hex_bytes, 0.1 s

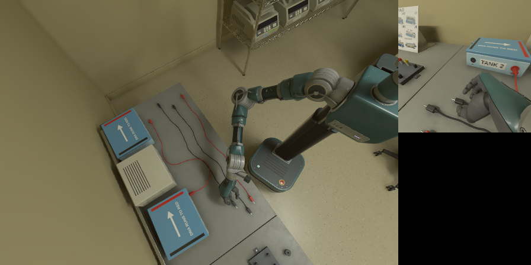R 127 1034 47, 37 79 -49, -81 2 -59, 18, tips 14 24 124, 15 70 125, 7 43 74, -10 40 66, -22 39 59. Base. Camera 1077, -4 92 38, 100 5 0

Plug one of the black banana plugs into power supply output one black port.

7C680A848800800800CFE800800800800800800800800800800800800800800800800800800
